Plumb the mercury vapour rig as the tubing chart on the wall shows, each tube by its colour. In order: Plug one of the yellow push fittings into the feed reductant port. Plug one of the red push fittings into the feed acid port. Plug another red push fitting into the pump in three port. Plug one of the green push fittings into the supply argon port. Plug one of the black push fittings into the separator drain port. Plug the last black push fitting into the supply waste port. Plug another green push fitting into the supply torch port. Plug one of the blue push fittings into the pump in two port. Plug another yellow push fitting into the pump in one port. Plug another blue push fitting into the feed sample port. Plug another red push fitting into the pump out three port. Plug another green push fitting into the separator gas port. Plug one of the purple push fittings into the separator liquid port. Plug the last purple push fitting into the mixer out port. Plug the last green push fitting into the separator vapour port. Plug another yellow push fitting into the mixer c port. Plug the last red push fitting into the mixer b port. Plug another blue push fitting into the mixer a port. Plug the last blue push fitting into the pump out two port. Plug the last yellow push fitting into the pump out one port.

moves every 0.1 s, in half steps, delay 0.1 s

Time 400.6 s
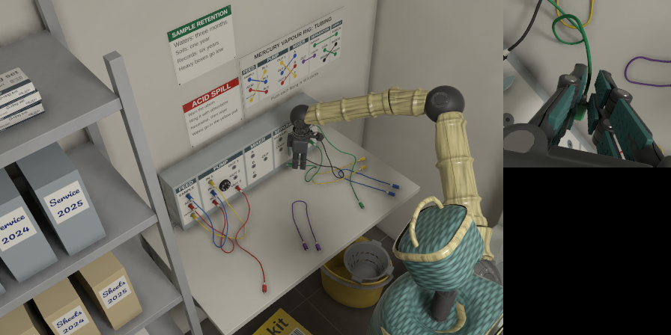C545 R520850603495600501481500402013e625752556

R523498530500538500500
R524498528500538500500
R522498528502538500500e504496498
R519496530502536500500
R519496532500538500500
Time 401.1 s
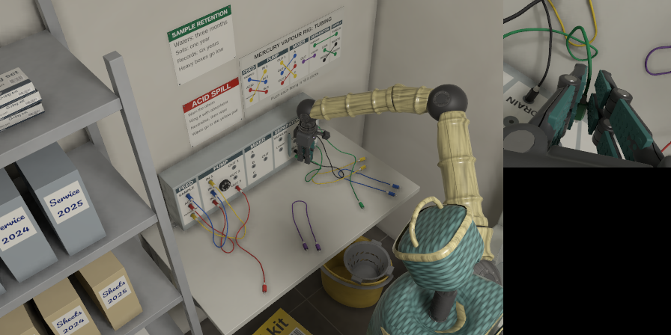C545 R526850611495600503449500414013e627750555

R519496532500538500500
R515498531502536498500
R506502541502532498500
R492506545500526500500
R482510543500516500500e471524513
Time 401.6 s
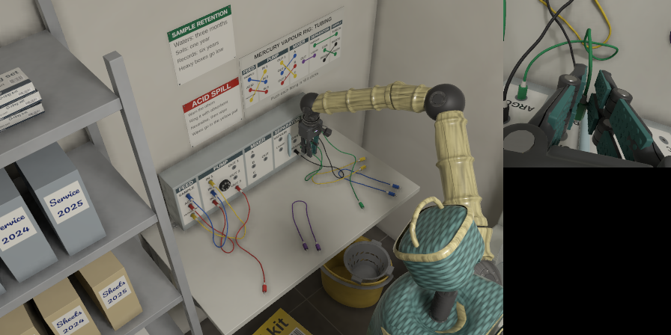C545 R530850621497600504424500435013e624749554

R481512530
R489506515
hold
hold
hold
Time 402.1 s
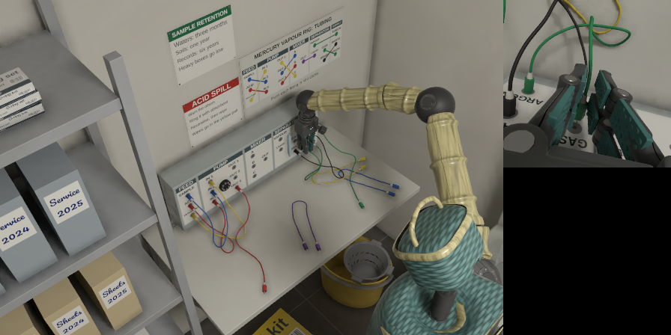C545 R527852627497600504421500439013e619753556

hold
R493500505
R487498513
R485498515502500502500
R487500513506500505500
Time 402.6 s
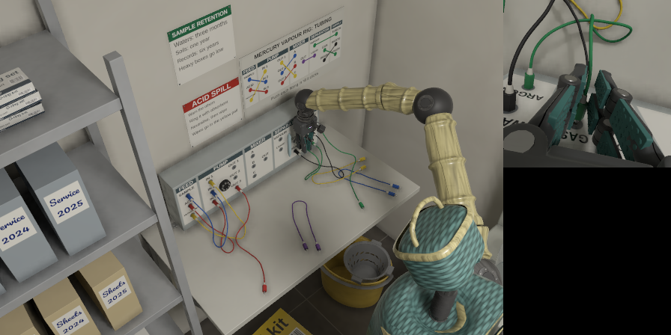C545 R525852629497600504421500439013e617754557

R489498513506500505500
R487498515
hold
hold
R500498502
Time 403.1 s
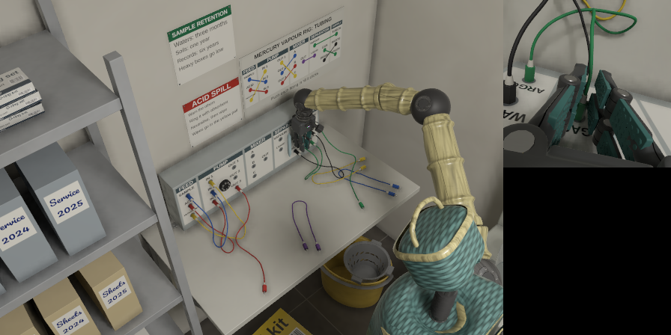C545 R524852630495600506421500439013e616754557

R502500496
R503500494
hold
hold
R501498494500498500512
hold
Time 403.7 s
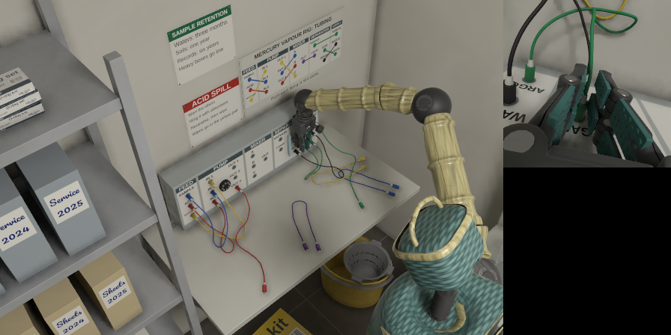C545 R524852630495600507421500439013e616754556

hold
hold
hold
R500500500
hold
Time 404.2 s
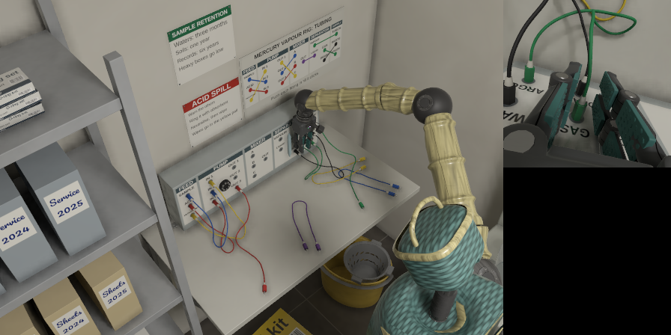C545 R524852630495600507421500438026e617753556

hold
R507478489
R516460475500498500500
R524462458500486500500e547474488
R525480446500474500500e555484493
R519500447500466500500
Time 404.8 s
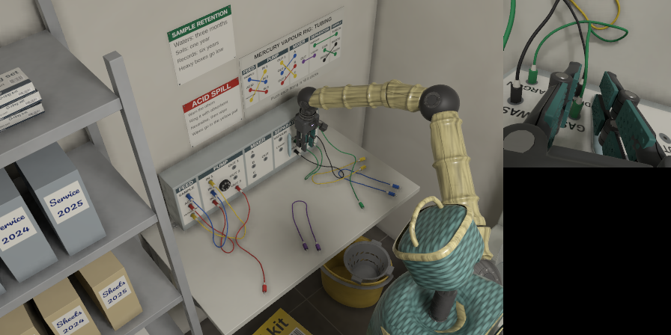C545 R527846625494600507424500435026e623749554

R512510453498462500500
R510512455498462500500
R508510455498462498500
R508510457498462498500
R508510457498462500500e530512505
